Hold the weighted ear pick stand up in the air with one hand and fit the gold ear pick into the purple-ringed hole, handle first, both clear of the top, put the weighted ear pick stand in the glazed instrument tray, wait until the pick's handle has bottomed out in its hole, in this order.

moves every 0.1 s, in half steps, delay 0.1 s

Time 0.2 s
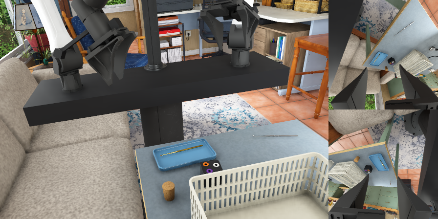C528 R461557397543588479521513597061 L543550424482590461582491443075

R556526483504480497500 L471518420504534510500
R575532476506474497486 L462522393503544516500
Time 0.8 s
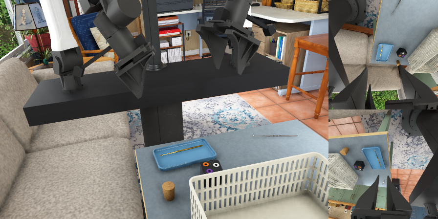C528 R478567391546589493501508600018 L534558399459588478554504416075

R578550481505476495500 L471556381491536522500
R578556481503476495500 L473564383490536524500
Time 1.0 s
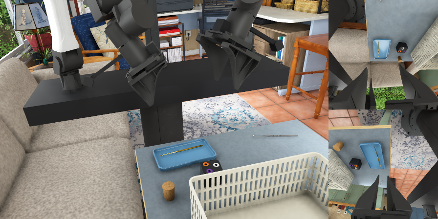C528 R485572389547588498494506600018 L530563388450585482543507410075

R572560484503476495500 L476572390488532524500
R571564489505476495500 L477578394484532525500
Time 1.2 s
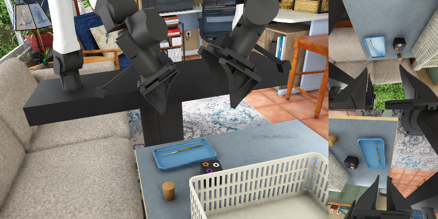C528 R490576388547588501488505599018 L528567380444582486535507406075

R562564492505478495500 L481580408484528525500
R550562494503482495500 L488576425483524523500
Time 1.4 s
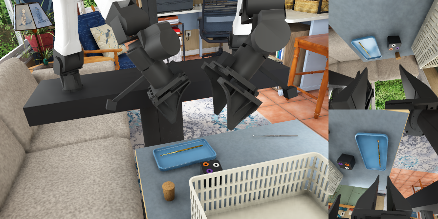C528 R497584386548587508479503598018 L525576368434575490521505402075

R538554496501484496500 L491568443485520521500
R530542497501488496500 L493556459486516516500
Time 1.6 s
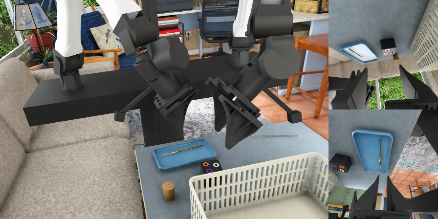C528 R501590386548587511475502597018 L524583362428569492513502401075

R522526498502492498500 L496538472490510512500
R516514499
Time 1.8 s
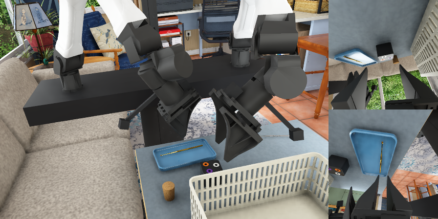C528 R502593386548587513472501596018 L523588359425566493509499400075

hold
hold
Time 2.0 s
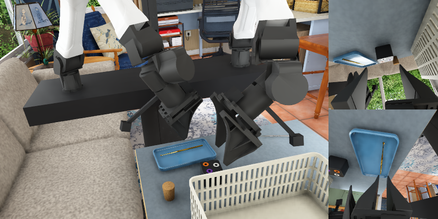C528 R503594385548587513472501596018 L523589359424565493508499400075

R496514488501498506500 L500508488509496503500
R484526476500500514500 L498514488519492503500
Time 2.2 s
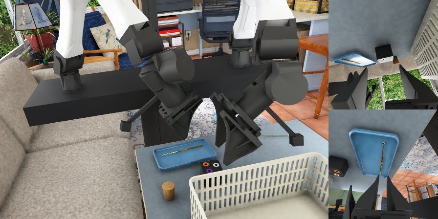C528 R503594385547587513472501596018 L523589359424565494508499400075

R488536476 L486528488521492503500
R493540481497502507500 L474542492517496503500
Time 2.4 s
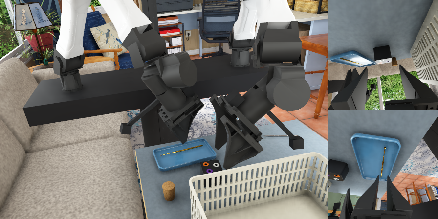C528 R502596384544589513472500596018 L523589358424565495510504401075

R490542489499502504500 L476552500512496500500
R488538498501502504500 L479554509510498498500
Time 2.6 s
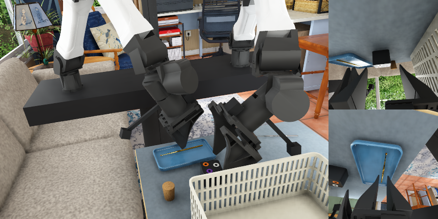C528 R501600382542590513472499596018 L521594356424565497512510401075

R486530502 L483542509506500497500
R486526502501500504500 L489532508
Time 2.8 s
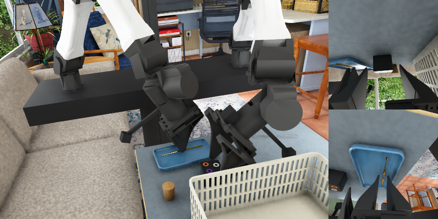C528 R501602382542590513472499596018 L519597357424565498513512402075

hold
hold
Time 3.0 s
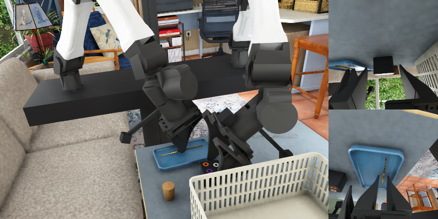C528 R501602382542590513472499596019 L518598357424565498512512401075

R488522502501500504481 L499520506504500499460
L499520506504500499460
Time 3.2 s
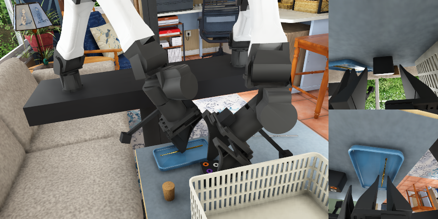C528 R501602382542590513472499596019 L518598357424565498512512401074

L499518506504500497460
L499516506504500497460
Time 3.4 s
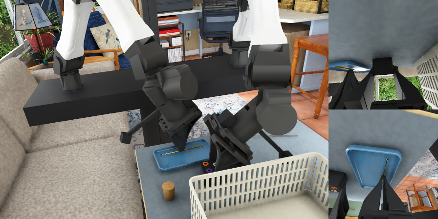C528 R501602382542590513472499596003 L518599357424565498512512401043

R488518500 L498508502504498499490
R495494495498500502500 L494470491496500503490
R502468489496500499500 L489430480490500504490
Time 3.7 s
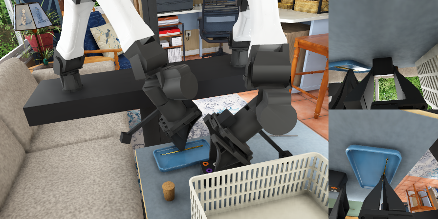C528 R501602382542590513472499596003 L518598357424565498512512401044

R504448489 L488408478
R506432487 L490394475486500504500
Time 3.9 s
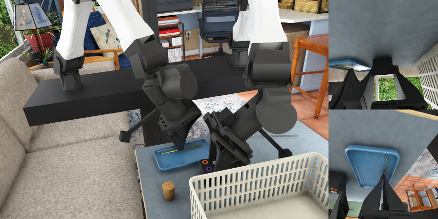C528 R500601383541590514472498596003 L518597357424565499512513402044

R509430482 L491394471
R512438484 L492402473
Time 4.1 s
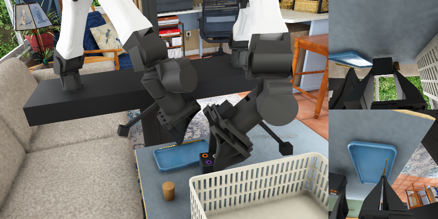C528 R500596383541590514472497596003 L518592358424565500512514402044

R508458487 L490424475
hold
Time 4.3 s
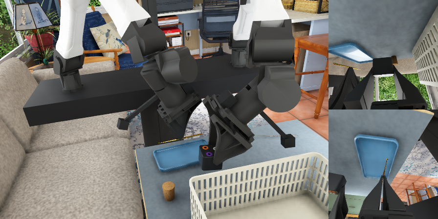C528 R501592382542590513472499596003 L518587357424565498512511401044

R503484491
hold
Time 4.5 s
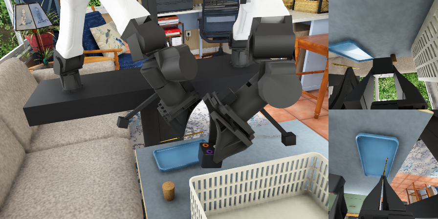C528 R501591382542590513472499596003 L518586356424565498512511401044

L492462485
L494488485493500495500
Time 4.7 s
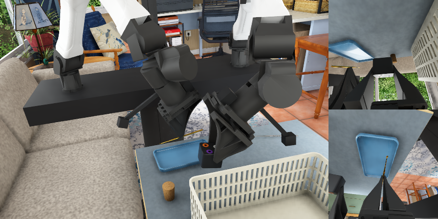C528 R501591382542590513472499596003 L518586356424565498512511401044

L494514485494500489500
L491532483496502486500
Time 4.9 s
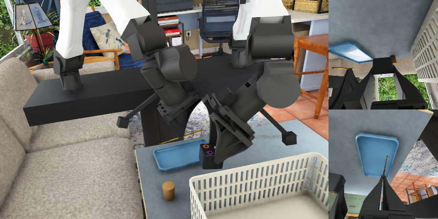C528 R501591382542590513472499596003 L518587356427568498513510401044

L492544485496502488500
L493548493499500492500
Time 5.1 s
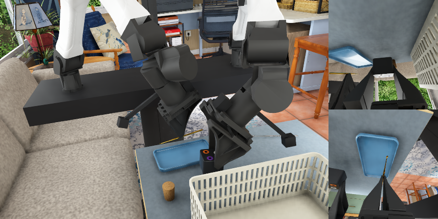C528 R501591382542590513472499596003 L518591356431572498513509401044

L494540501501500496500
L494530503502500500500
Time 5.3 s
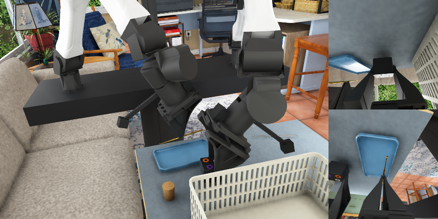C528 R501591382542590513472499596003 L518595356433574498513510401044

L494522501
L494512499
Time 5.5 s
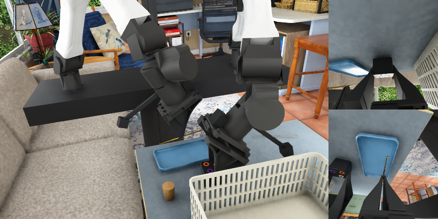C528 R501591382542590513472499596003 L519599357434575499514511402044

hold
hold
L496504499500500502516
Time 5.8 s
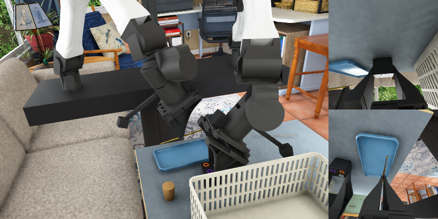C528 R501591382542590513472499596003 L519599356434575499513510401044

L497500496498500502500
L500502498499500506500
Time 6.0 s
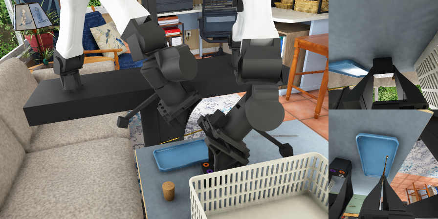C528 R501591382542590513472499596003 L519599356434575499514511402057

L503508504500500512500
L505512505501500518500
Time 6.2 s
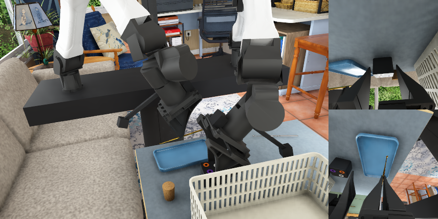C528 R501591382542590513472499596003 L519599356433574499514511402060

L505514505501500520500
L504512501501498518500
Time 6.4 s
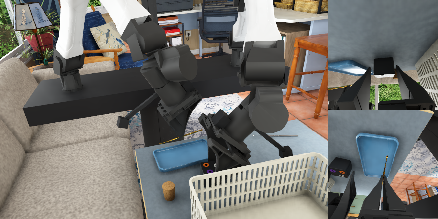C528 R501591382542590513472499596003 L519599357429571499513512402060

L503516504502500512500
hold
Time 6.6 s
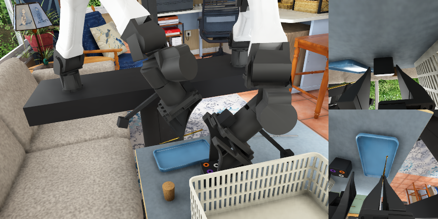C528 R501591382542590513472499596003 L519598356426567499513512402060

L501518508503500504500
hold
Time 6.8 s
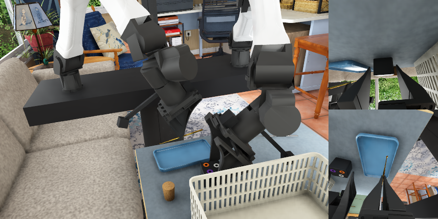C528 R501591382542590513472499596003 L519599356424565499512512402060

L503514506502500502460
L503512504502500502460
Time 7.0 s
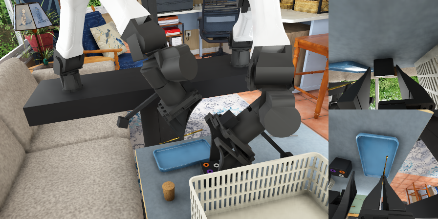C528 R501591382542590513472499596003 L519599357424564498513512402060

L503512504502500502460
L501512506502500502490
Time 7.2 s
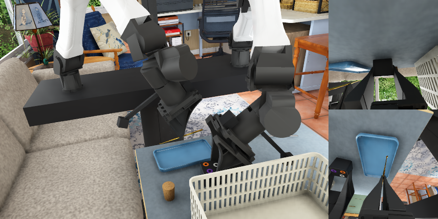C528 R501591382542590513472499596003 L519599357424564498512512402043

L500488498498500502490
L497446484493500505490
L495414479489500508500
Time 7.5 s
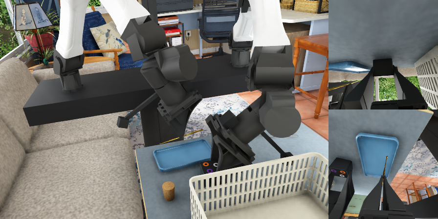C528 R501591382542590513472499596003 L519599356423564498512512402044

L494396477
L493390471
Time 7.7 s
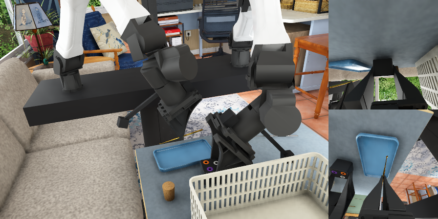C528 R501591382542590513472499596003 L519597357423564499513514402044

L493394469
L493410471
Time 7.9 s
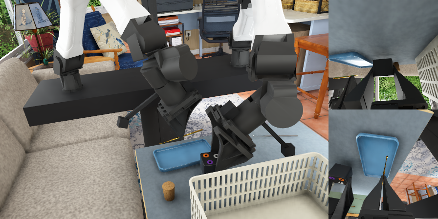C528 R501591382542590513472499596003 L519592357424564500512515402044

L494432477
hold
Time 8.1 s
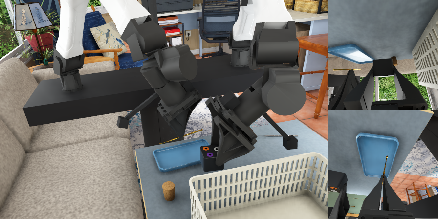C528 R501591382542590513472499596003 L519588356423564499512513402044

hold
hold
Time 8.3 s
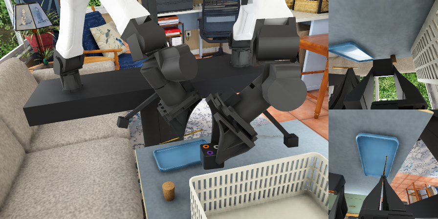C528 R501591382542590513472499596003 L519586356423564498512512401044

R497494496508514501500 L496456490
R492500501521528503500 L499458494491502508500
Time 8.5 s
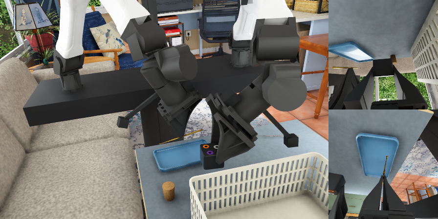C528 R501591382542590513473499596003 L519586356423564498512512401044

R492498499531544503500 L501458496
R489494498537552504500 L501456494
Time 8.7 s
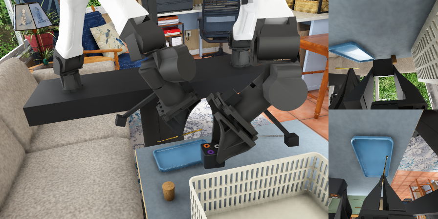C528 R500591383543589515484491598003 L520586357423564498512512401044

R488492498541556505500 L499456494489502510500
R488488500544558507500 L497456494489504510500
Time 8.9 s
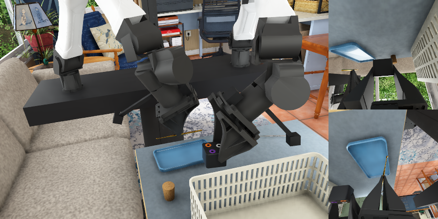C528 R499589382545587518502479598003 L521586357423564498512511401044

R492484499544558507500 L495456493
R495478497544556507500 L494454491489504508500
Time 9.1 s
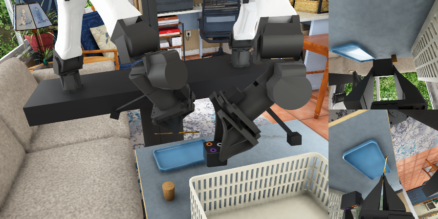C528 R498588382547586521522466591003 L521586357423564499511511401044

R499474492544556507500 L494450491487504510500
R500472490544556507500 L494450491
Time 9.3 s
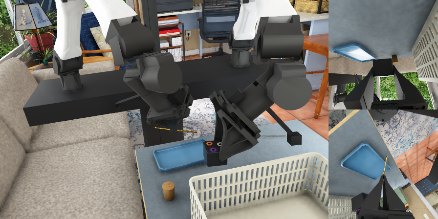C528 R497585382549584524539454580003 L521586358423564499510511401044

R502470488546556507500 L494448491487502510500
R502468486546556507500 L494450491487504508500
